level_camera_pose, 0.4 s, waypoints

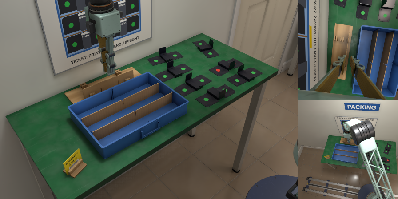R -167 638 984, 1 100 -1, 59 -2 -81, 19. Camera 758, 0 63 77, 100 1 0
R458660496501600499559498419019

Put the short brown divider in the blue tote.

R457678498500600500559500419019
